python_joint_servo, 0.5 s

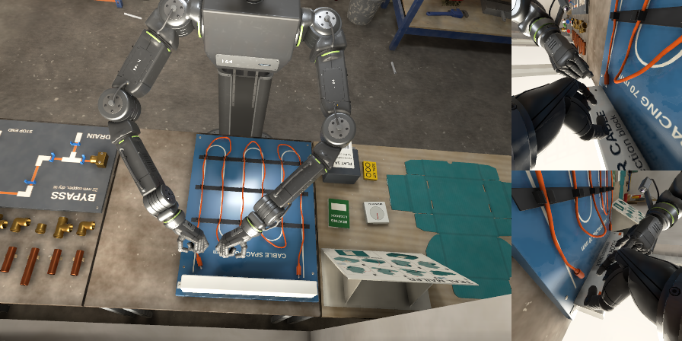R joints 58 34 -80 68 97 -20 -94, 663 -127 71, 71 0 -71, 0 100 0, 13, tips 15 21 90, 15 57 92, 5 37 62, -8 34 55, -18 33 50. L joints 72 16 -102 60 83 -12 -58, 674 -9 86, 69 0 -72, 0 100 0, 13, tips 14 -21 91, 15 -57 91, 5 -37 62, -8 -34 55, -18 -33 50. Torso joints 782. Base. Camera 914 -16 1137, -46 6 -89, -3 100 9
right.servo_j([1.014, 0.593, -1.392, 1.186, 1.700, -0.352, -1.636])
right.gripper.move(0.013)
right.move_thumb(0.015, 0.021, 0.090)
right.move_index(0.015, 0.057, 0.092)
right.move_middle(0.005, 0.037, 0.062)
right.move_ring(-0.008, 0.034, 0.055)
right.move_little(-0.018, 0.033, 0.050)
left.servo_j([1.252, 0.273, -1.774, 1.041, 1.444, -0.210, -1.014])
left.gripper.move(0.013)
left.move_thumb(0.014, -0.021, 0.091)
left.move_index(0.015, -0.057, 0.091)
left.move_middle(0.005, -0.037, 0.062)
left.move_ring(-0.008, -0.034, 0.055)
left.move_little(-0.018, -0.033, 0.050)
torso.move(0.782)
base.move(0.000, 0.000, 0.000)

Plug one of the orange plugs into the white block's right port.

right.servo_j([1.017, 0.587, -1.400, 1.187, 1.687, -0.347, -1.617])
right.move_thumb(0.015, 0.021, 0.091)
right.move_ring(-0.008, 0.034, 0.056)
left.servo_j([1.245, 0.241, -1.771, 0.957, 1.630, -0.191, -1.224])
